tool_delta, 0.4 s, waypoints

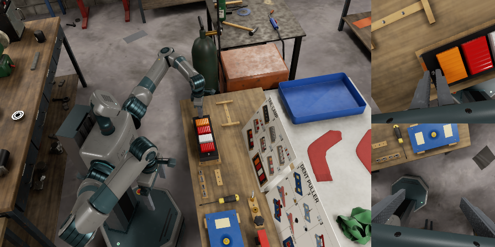R -226 1094 641, 0 100 0, -27 0 -96, 128. L -66 1454 1357, 0 100 0, -12 0 -99, 13. Base. Camera 1541, -8 75 66, 99 11 0

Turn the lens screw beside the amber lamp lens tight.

R500500500500500500500 L500500499500500384500 B500500500
